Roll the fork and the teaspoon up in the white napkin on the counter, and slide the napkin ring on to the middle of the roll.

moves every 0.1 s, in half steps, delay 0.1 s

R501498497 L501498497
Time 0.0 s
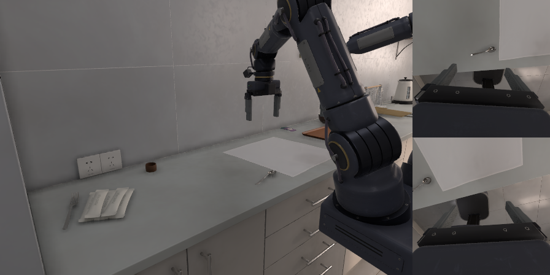C515 R622548513500600500589500545110e682463470 L548545490500600500589500545110e553465414

B500504501
B501513505
B503526511
B504538516
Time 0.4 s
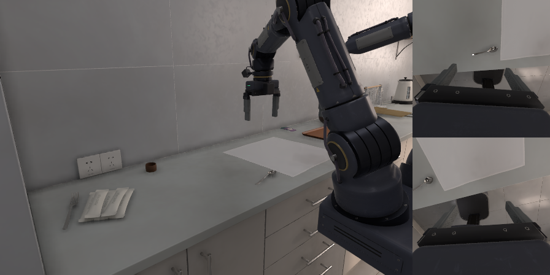C515 R616548511499600500589501546110e677463469 L543545487500600500589501546110e548465411

B505549520
B505557523
B506563526
B506565527
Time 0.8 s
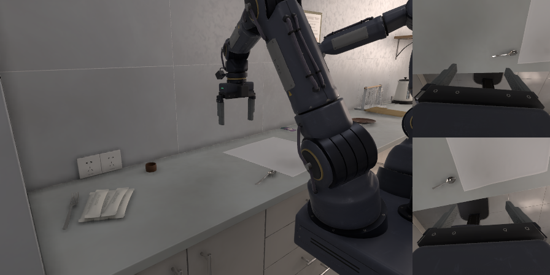C515 R587548501500600500586500552110e651463463 L515545472500600500585500552110e526465397

R502500499 B506565527
B505563526
B505558524
B504549521
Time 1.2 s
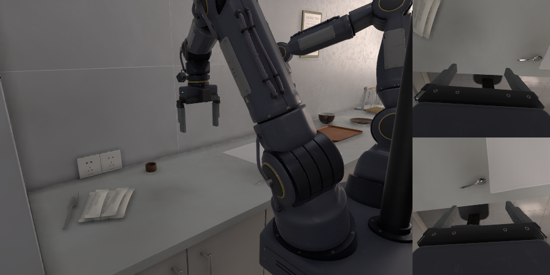C515 R555548487500600500581500558110e622463454 L486545452500600500581500558110e502465379

B504537516
B503525511
B502513505
hold
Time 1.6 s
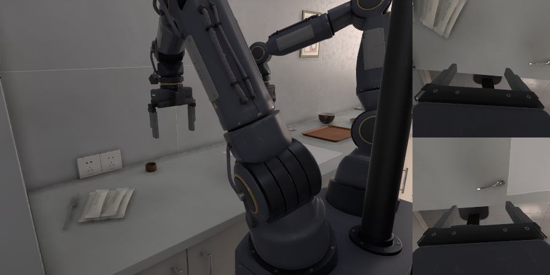C515 R541548480500600500579500561110e609463450 L473545443500600500579500561110e492465370

hold
hold
hold
L499500498
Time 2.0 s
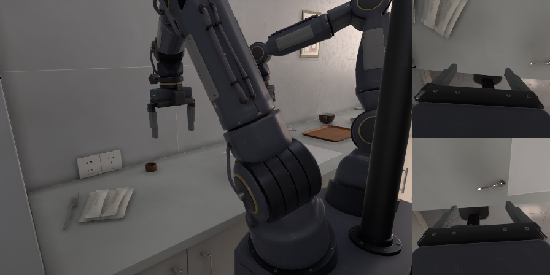C515 R542548480500600500579500561110e609463450 L473545443500600500579500561110e492465370

hold
hold
R505506502501486502460 L483504497501502502460
R509514505500468504460 L460512494503506501460
R512520508501452506460 L431520494505508502460
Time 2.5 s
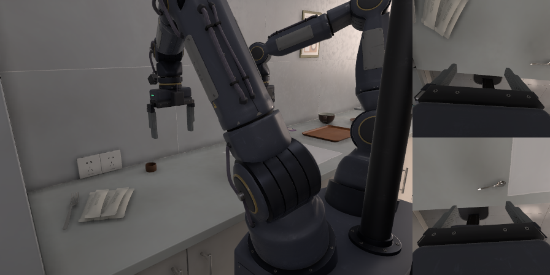C515 R542549481499600500575501566108e610464450 L471546443499600500580500560110e491465370

R513524509501444508460 L413526493505510502500
R513526509501442508460 L405530492506510504500
R516528510500438509460 L399532490507512506460
R516528510500438509460 L398530489507512506460
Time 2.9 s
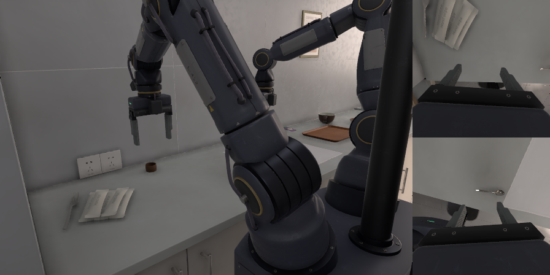C515 R545555483494600499543504590066e613464451 L453551442498600504584499554074e485469372

R515526509501440508500 L404528491506512504460
R515526509501440508500 L402530491508512503500
R515526509501440508500 L402530491508512503500
R515528509501438508500 L399530490507512506500
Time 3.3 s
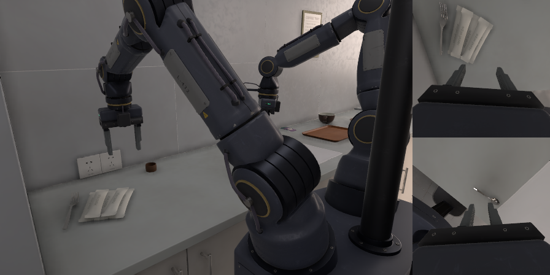C515 R547560485489599495501505600030e614466454 L432558440497600509589499546070e476475375

R514528507501436508500 L399530490507512506500
R511528506500438509500 L402528491507512506500
R511528506500440509500 L404530491506512504500
R511532506501442508500 L407538493506512504500
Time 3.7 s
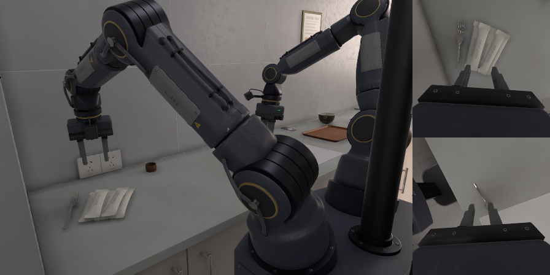C515 R550567487486598490456503590030e615468458 L411564438495599514593499538033e466486377

R511536506501448506500 L413548493509510505500
R513552505500468504500 L433560493506508504500
R513568505 L454568495503504503500
R509566505 L479566498
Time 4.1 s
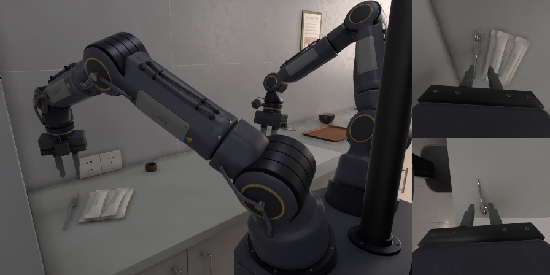C515 R552576488486598486432501573030e614473465 L394576437494598518595499531030e457499380

R505550502 L493552499
R504528498502500499500 L499530498
hold
hold
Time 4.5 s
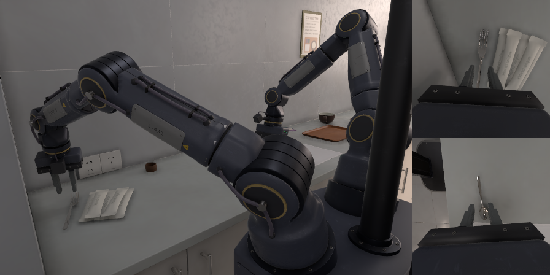C515 R553585489486598486432500573030e612475469 L392585437494598519595500531030e455503380

hold
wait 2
R502498499 L504498498
L504496498
hold
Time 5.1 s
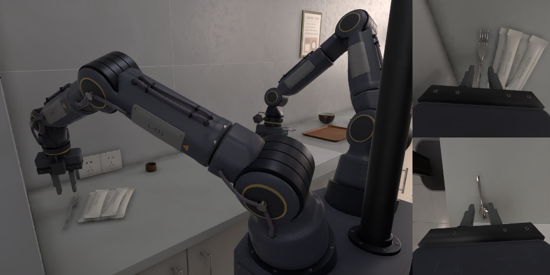C515 R553585489486598486432500573030e612475469 L392585437494598519595500531030e455502380

R502498499
hold
hold
R502524499500496500500 L501524497500504500500
R504548500500492500500 L499548498500506500500
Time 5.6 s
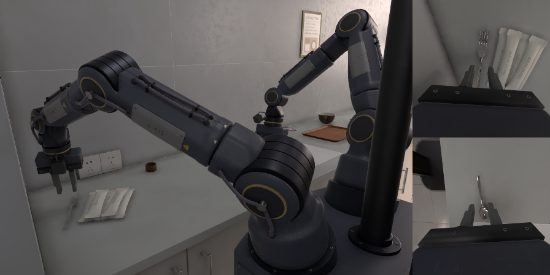C515 R553587489486598486431500572030e612476470 L392586437494598519595500531030e455503380

R504558500500492500500 L500560500
R503552501501494502500 L501552502500504500500
R502546499 L501546497
R504538498 L501538497
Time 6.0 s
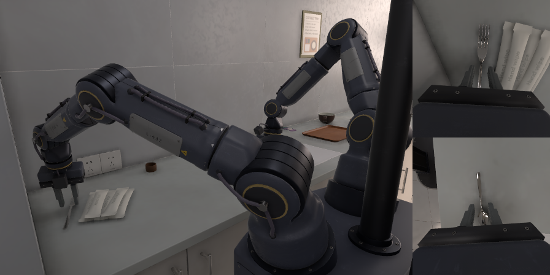C515 R553598489486598486428500569030e608482476 L392598437495598519596500528030e452509382

R502522499500500500500 L502520499
L502506499
L502498499
R502498499500500500496 L502498499501500502496
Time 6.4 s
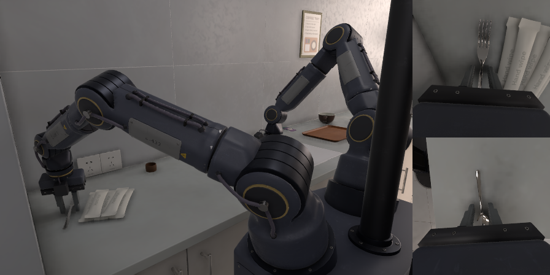C515 R553601489486598486428500569030e607483478 L392601437495598519596500528030e451511382

hold
R502500499500500500496 L502496499500500500496
hold
R502498499500500500496
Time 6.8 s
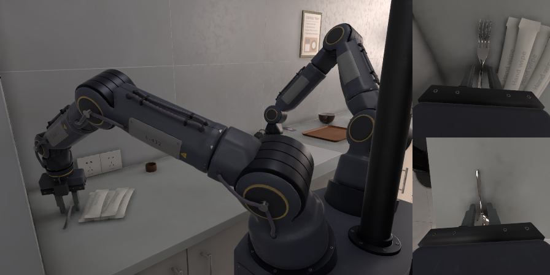C515 R553601489486598485428500569026e607483478 L392601437494598519596500528026e452510382

L502500499500500500496
R502498499500500500496
L502498499500500500496
hold
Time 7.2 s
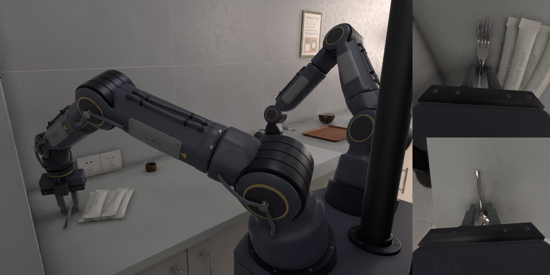C515 R553601490487598485428500569022e607483478 L392601437495598519596500528022e452511382

R501500497500500500496 L502496499500500500496
hold
R502498499500500500496 L501498497501500502496
R502498499
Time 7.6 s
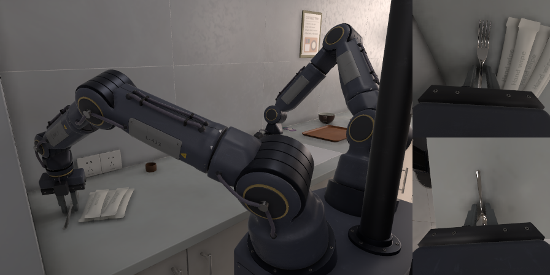C515 R553601489487598485428501569014e607483478 L392601437494598519596500528020e452510382

R502498499501500502496 L501498497500500500496
L502498499500500500496
R500500500500500500497 L502500499500500500496
L502498499500500500496
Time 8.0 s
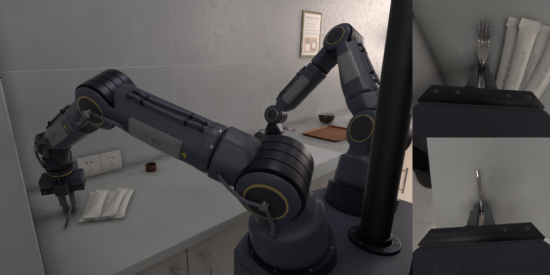C515 R553601489486598485428500569006e608483478 L392601437494598519596500528012e452510382

R502500499500500500497 L502498499500500500497
L502498499500500500497
hold
R502498499500500500505
L502498499500500500497
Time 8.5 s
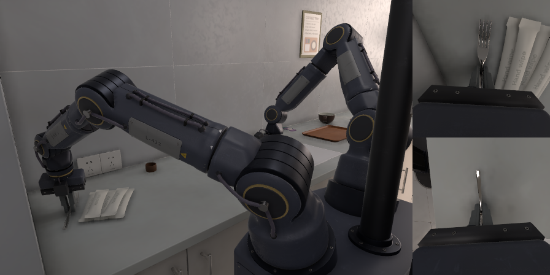C515 R553601489486598485428500569005e608483478 L392601437494598519596500528007e452510382

hold
hold
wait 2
R501492497 L502470499
R501484497 L504438500
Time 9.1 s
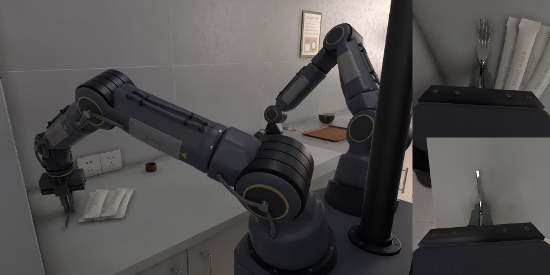C515 R553601489486598485428500569005e608483478 L392600437495598519596500528006e452510382

R502474499 L510408502
R502468499 L521402508500502500500
R502460499 L546414525500512500500
R502456499 L572440542500522500500
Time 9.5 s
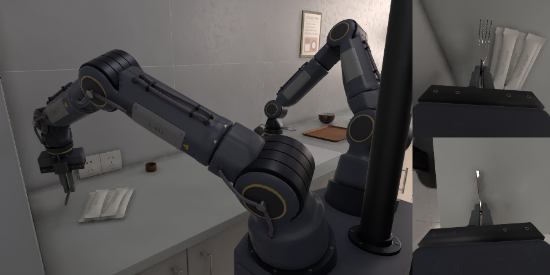C515 R553594489486598485428500569005e610480474 L396581440495598519597500524006e457499380

R501454502 L589468552500528500500
R501454506 L597486555500528500500
R502454510 L601494558500528500500
R502458514 L600496556500528500500
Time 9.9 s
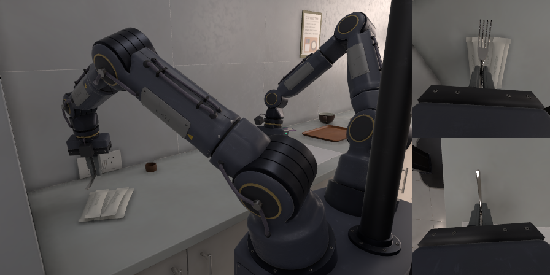C515 R553585491486598485428500569005e613476469 L416577451499598519600501505006e463491383

R502462523500502500500 L599496554500528500500
R503468531 L602496557501528497500
R504474538500504500500 L602496557501528497500
R505482540 L599498554500528500500
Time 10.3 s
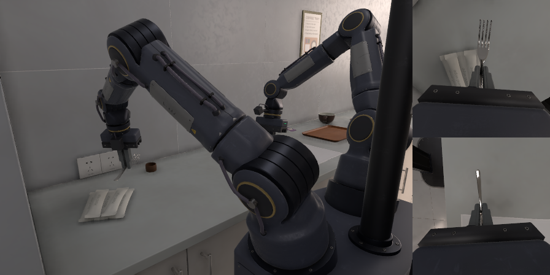C515 R554578497486598485429500570005e614475468 L436576463503598520599500484006e468488388

R504488544500504500500 L600496556500528500500
R505492546 L598496557500528500500
R504494544502504499500 L600496556500528500500
R504496544 L599496554500528500500
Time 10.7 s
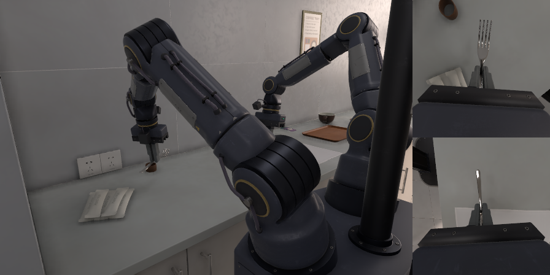C515 R555576506486598486430501572005e614477471 L457576476507598518594500465006e474488395

R503496545502504499500 L602496555502528499500
R504496544500504500500 L597496555502528499500
R504496544 L599496554502528499500
R504496544501502502500 L598496552500528500500
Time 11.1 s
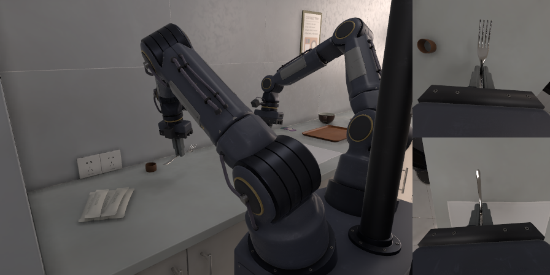C515 R555576518486598486432500573005e612481475 L481576489511598517583500444006e480490405

R504496542501504502500 L596496553500528500500
R502496539 L596496553500526500500
R501496532502502499500 L590498549502526499500
R503496525 L584496546502524499500
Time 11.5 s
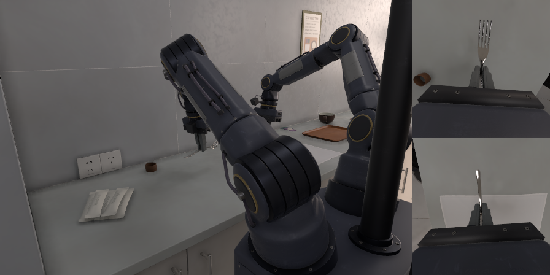C515 R556575525485598487434500575005e611484479 L498575499514598514572500430006e489495415

R501496517500502500500 L558496531500516500500
R500496511 L537498519500510500500
R500496504 L516500506
hold
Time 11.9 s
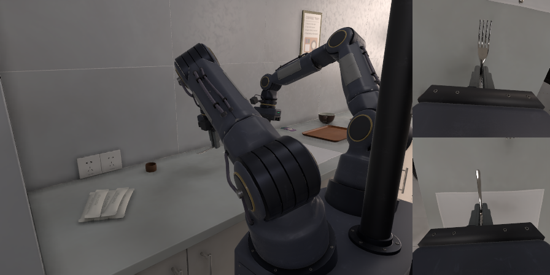C515 R556575528485598487434500575005e611486480 L507575504515598513566500425006e494498421

hold
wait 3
R498498496 L497498497
R498498495 L496498495
hold
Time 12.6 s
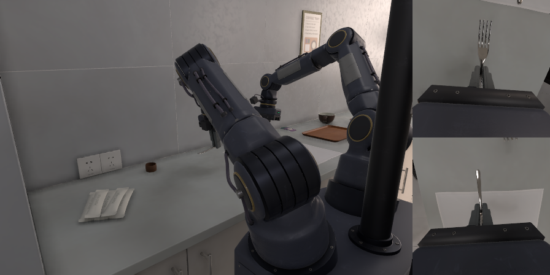C515 R556575528485598487434500575005e610486480 L506575504515598513566500425006e493498420

hold
hold
B500498500
B499493501
B498484502
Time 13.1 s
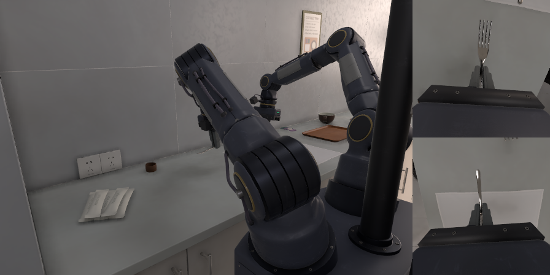C515 R556575528485598487434500575005e611486481 L507575504515598513566500425006e494498421

B498475503
B497465504
B496458505
B495451506
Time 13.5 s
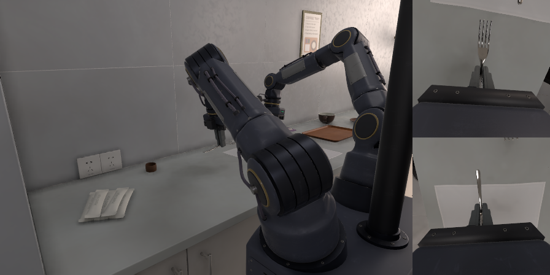C515 R564575534485598487434500575005e622486488 L515575510515598513567500425006e505498427

B495445507
B495439508
B494435508
L502498499 B494432508
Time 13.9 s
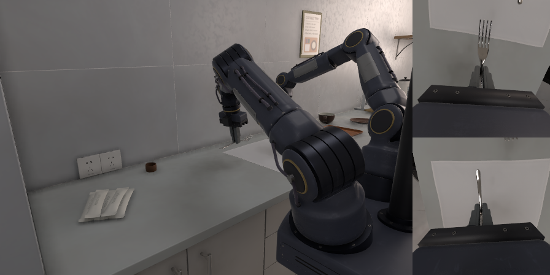C515 R581575547485598486432500573005e640486503 L533575521514598513568500427006e525498439

B493429508
B493428508
B493426509
B494427509
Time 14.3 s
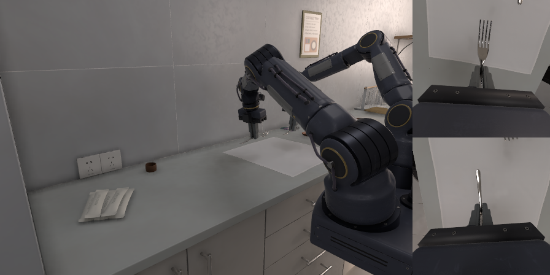C515 R602575563486598486430500572005e662486520 L554575536514598514570500428006e549498454

B494428509
B494433508
B494436508
B494443506
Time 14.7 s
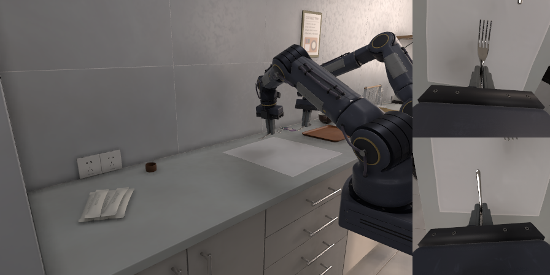C515 R622575580486598485428500570005e683486538 L575575552514598514572500430006e571498469

B495448506
B496454506
B496463505
B497471503
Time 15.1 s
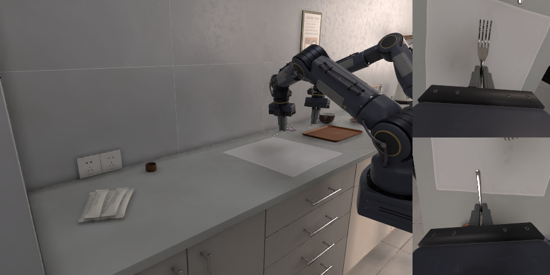C515 R637575592486598485427500569005e697486550 L590575563513598514573500432006e586498479

B498479502
B499487501
hold
hold
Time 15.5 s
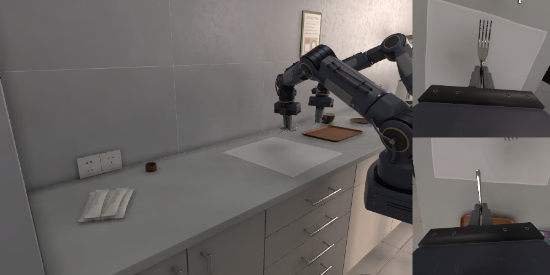C515 R642575596486598485427500568005e701486554 L595575567513598514573500432006e591498482

hold
hold
hold
L503524497
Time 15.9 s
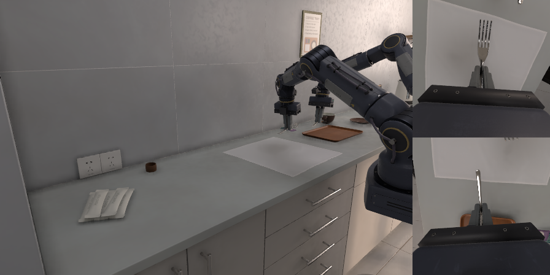C515 R642575596486598485427500568005e701486554 L595575567513598514573500432006e591498483

L503552497
R498498496 L503576497
L503582497500502500500
L501576497
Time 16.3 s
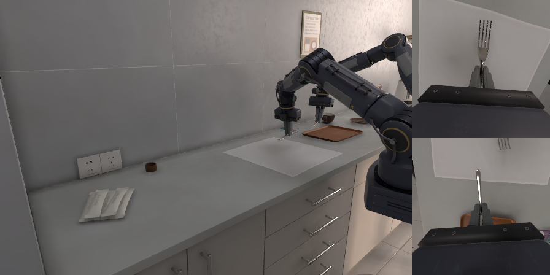C515 R642575596486598485427500568005e701486554 L596587567514598514573500432006e590504485

L499562498
L499546498
L501532497502500499514
L501516497
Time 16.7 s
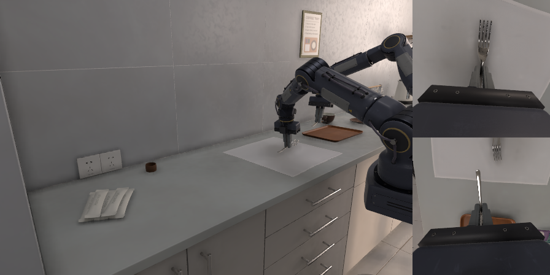C515 R642575596486598485427500568005e701486554 L596600567514598514573500431006e589509488

hold
hold
hold
hold
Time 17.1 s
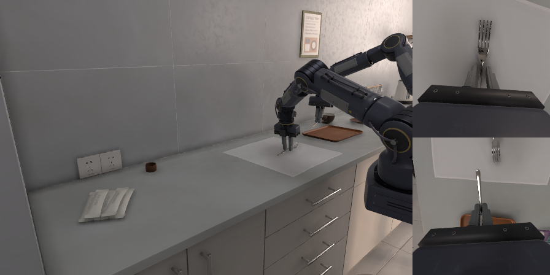C515 R642575596486598485427500568005e701486554 L596601567514598514573500431020e589509488

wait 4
L501498497
hold
hold
L501474497
L500448496500500500512
L497426479499500503500
L491426456497502503500
